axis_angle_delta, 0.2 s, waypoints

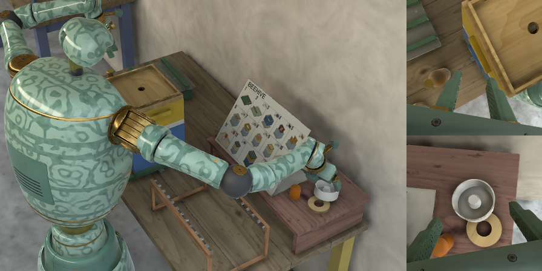R 526 -627 212, 47 -5 -88, -2 -100 4, 99. L 472 256 383, 17 -30 -94, -87 -50 0, 37. Base. Camera -912 -1278 1664, 60 48 -64, 62 -78 0

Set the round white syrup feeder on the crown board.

right position: 0.0 -0.1 0.0
left position: -0.1 0.0 0.0
base: 0.0 0.0 0.0
